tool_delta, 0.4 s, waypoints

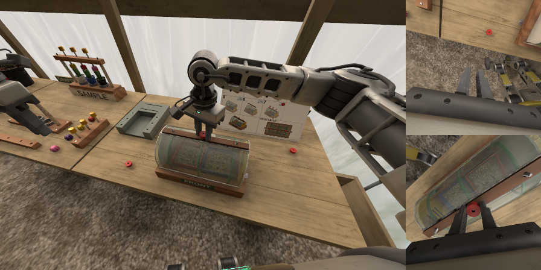R 2 325 306, 0 100 0, -80 0 60, 27. L -407 239 241, 1 100 0, 97 -1 -24, 14. Base. Head -6 47. Camera 532, 0 73 68, 100 0 0

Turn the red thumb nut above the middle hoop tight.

R500500499500500605494 L500500501 B500500500 E499500
